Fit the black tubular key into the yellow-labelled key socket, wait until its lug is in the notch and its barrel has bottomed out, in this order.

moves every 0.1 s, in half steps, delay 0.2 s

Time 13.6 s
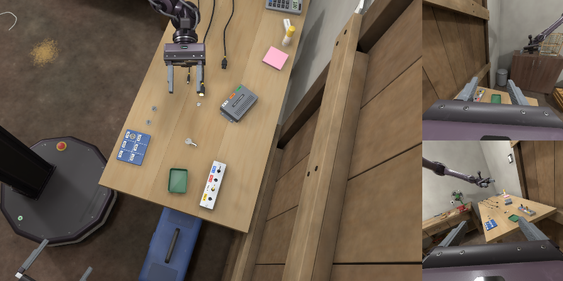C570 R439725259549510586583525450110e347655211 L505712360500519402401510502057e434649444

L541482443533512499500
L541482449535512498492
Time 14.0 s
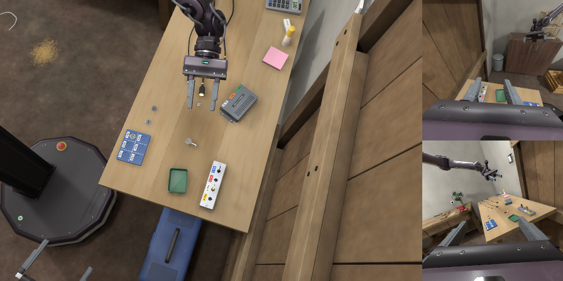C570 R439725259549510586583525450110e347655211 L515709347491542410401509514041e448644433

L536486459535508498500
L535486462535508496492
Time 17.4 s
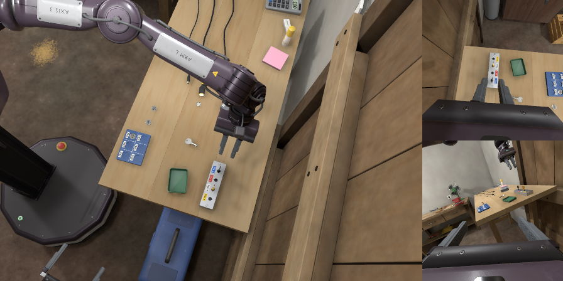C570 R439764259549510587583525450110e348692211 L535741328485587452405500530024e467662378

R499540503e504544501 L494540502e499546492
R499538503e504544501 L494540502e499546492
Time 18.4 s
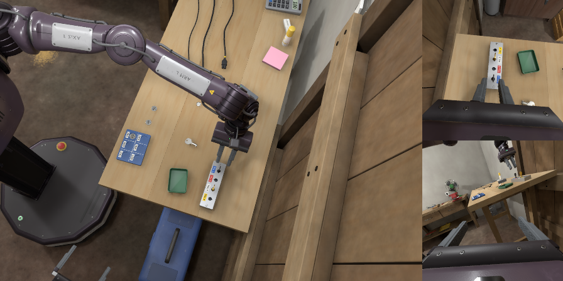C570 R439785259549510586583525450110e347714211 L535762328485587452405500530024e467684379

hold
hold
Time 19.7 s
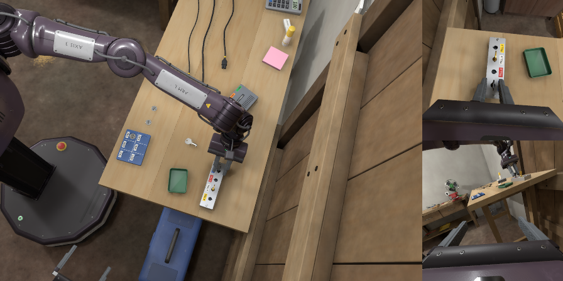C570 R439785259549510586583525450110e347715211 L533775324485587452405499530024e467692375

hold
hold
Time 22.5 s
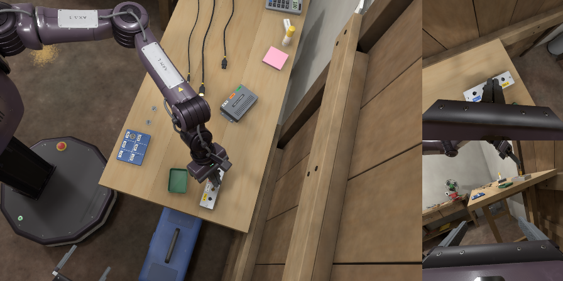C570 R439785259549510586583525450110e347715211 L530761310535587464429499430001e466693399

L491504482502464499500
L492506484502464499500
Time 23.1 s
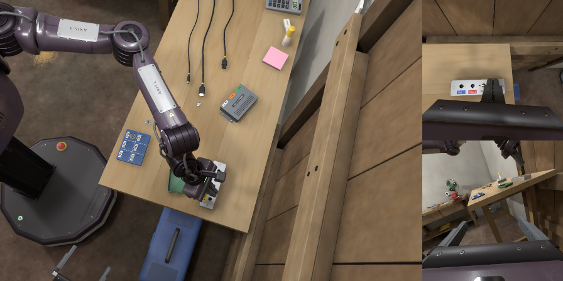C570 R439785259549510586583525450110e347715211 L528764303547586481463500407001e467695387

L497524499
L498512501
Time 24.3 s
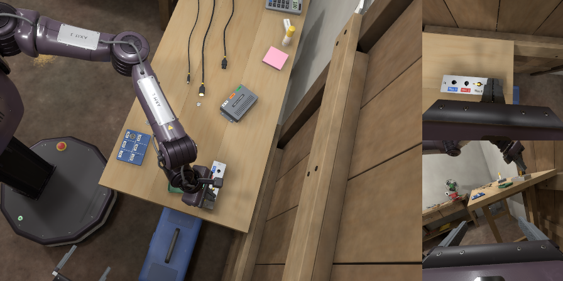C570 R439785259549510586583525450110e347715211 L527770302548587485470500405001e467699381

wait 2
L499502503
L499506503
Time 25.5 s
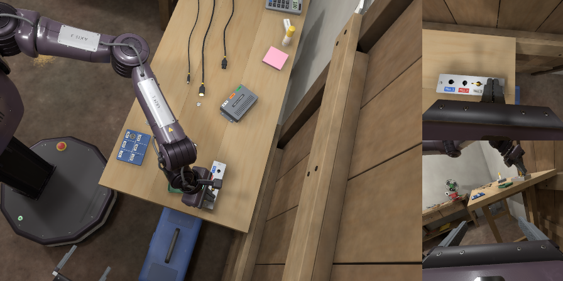C570 R439785259549510586583525450110e347715211 L527774302548587485470500405001e466700381

hold
hold
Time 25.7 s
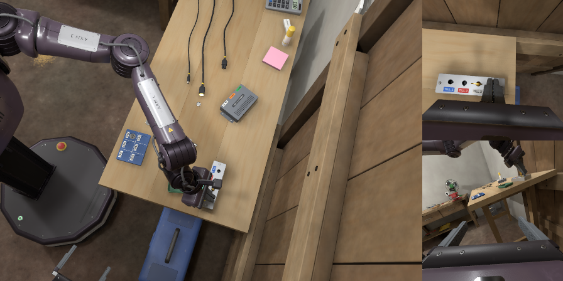C570 R438785259549510586583525450110e347715211 L527775302548586485470500405001e466701381

hold
L499500503
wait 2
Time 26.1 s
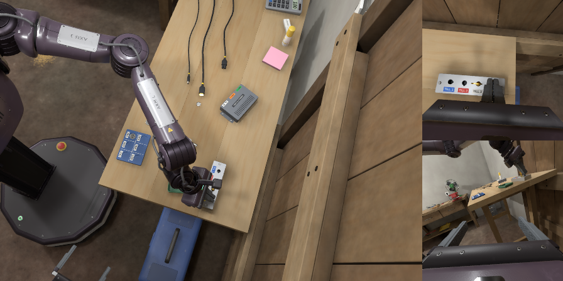C570 R438785259549510586583525450110e347715211 L527775302548586485470500405001e466701381

hold
L499498503
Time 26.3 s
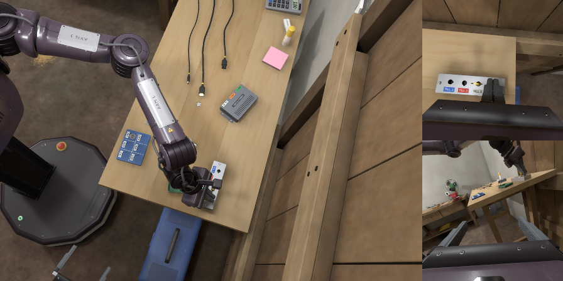C570 R439785259549510586583525450110e347715211 L527775302548586485470500405001e466701381

hold
hold
hold
L499498503500500500512
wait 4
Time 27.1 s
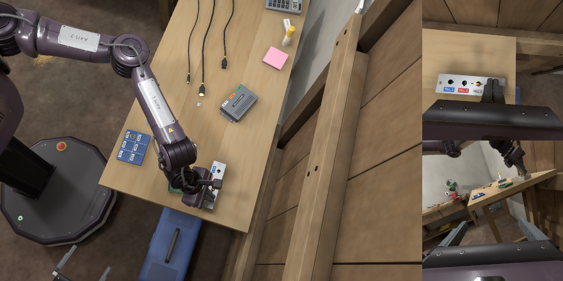C570 R439785259549510586583525450110e347715211 L527775302548587485470500405001e466701381

hold
L497496503
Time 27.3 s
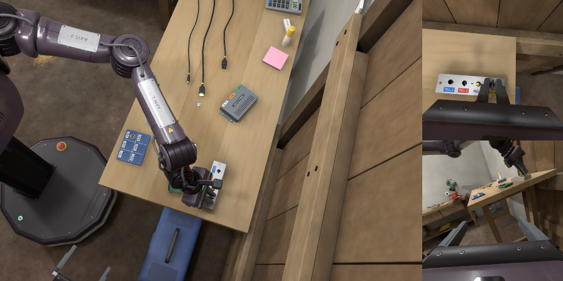C570 R439785259549510586583525450110e347715211 L527775302548587485470500405013e466700381

L493486505
L491472505
L489462506
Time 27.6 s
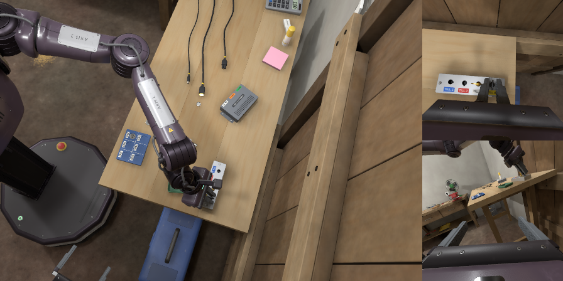C570 R439785259549510586583525450110e347715211 L527775302548587485470500405013e466700381

L484456508498500501540
L477446513500500500540
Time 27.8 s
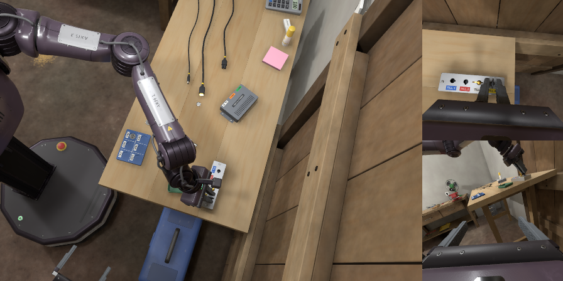C570 R439785259549510586583525450110e347715211 L526772302548587485470500405013e466699382

L472438516500500500540
L465436521500500500540
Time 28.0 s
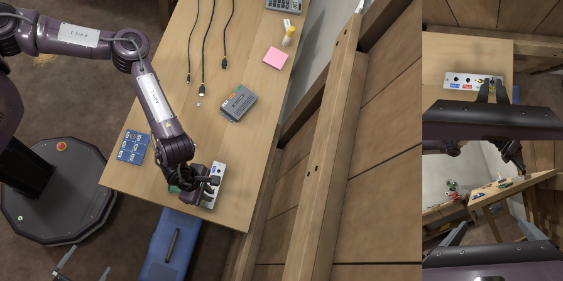C570 R439785259549510586583525450110e347715211 L525767303548587485470500405013e467698384

L465442525500500500530e501470521
L469456522e501458515
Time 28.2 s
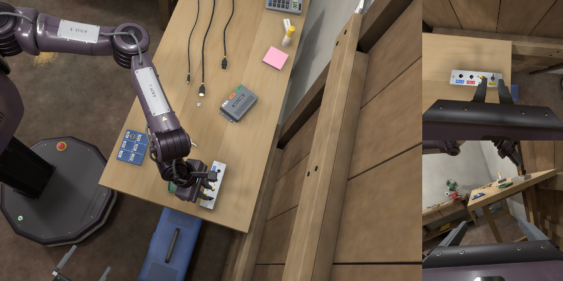C570 R439785259549510586583525450110e347715211 L522760304548586485470500405030e467695386

L476472517e502466512
L487486511501498502500e503484503
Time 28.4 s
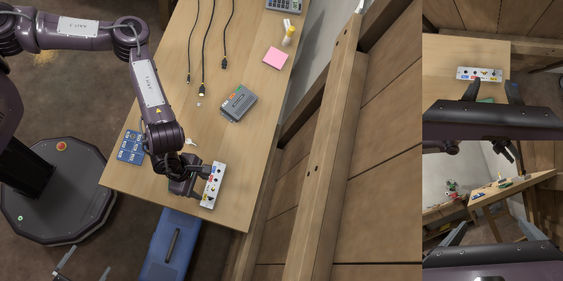C570 R439785259549510587583525450110e348715211 L518754307548586485470500405059e467692390

hold
hold
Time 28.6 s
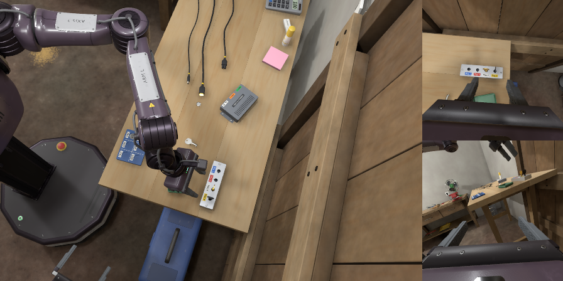C570 R438785259549510587583526450110e348715211 L515751308548586485470500405060e468688392

hold
hold
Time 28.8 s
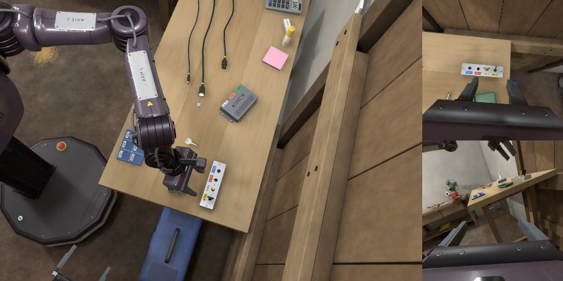C570 R438785259549510586583526450110e347715211 L515750309548587485471500404060e468687391

hold
hold
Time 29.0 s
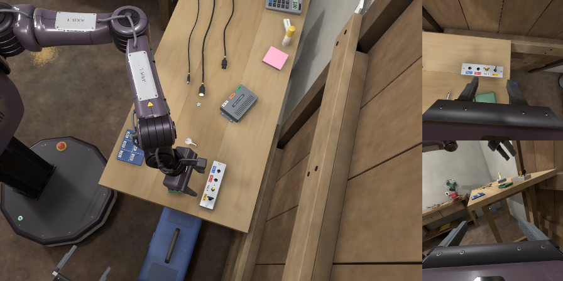C570 R439785259549510586583525450110e347715211 L515750309548587485471500404060e468687391

hold
hold
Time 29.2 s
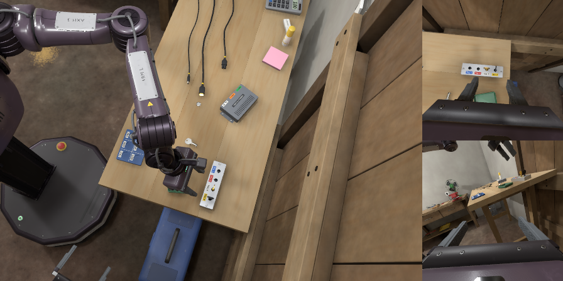C570 R439785259549510586583525450110e347715211 L515750309548587485471500404060e468687391

hold
hold
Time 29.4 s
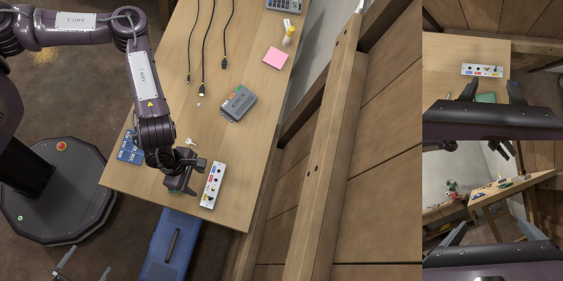C570 R439785259549510586583525450110e347715211 L515750309548587485471500404060e468687391

hold
hold
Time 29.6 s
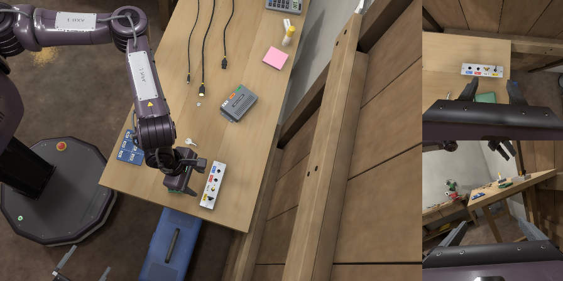C570 R439785259549510586583525450110e347715211 L515750309548587485471500404060e468687391

done
